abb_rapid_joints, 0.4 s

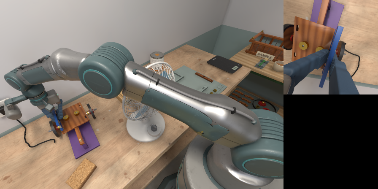R joints -23 64 47 0 70 36, 718 288 120, -1 -1 -100, 23 97 -1, 7. Torso joints 273. Base. Camera 131 303 658, 49 -52 -70, -75 -66 -4
MoveAbsJ [-22.8,63.7,47.0,-0.2,69.7,36.3], vmax, fine, tool0;
g_MoveTo 6.6;
Set_torso [273.1];
Set_base [0.0,0.0,0.0];

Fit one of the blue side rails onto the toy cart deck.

MoveAbsJ [-22.7,64.1,47.2,-0.2,69.1,36.3], vmax, fine, tool0;
g_MoveTo 0.0;
Set_base [0.0,0.1,0.0];
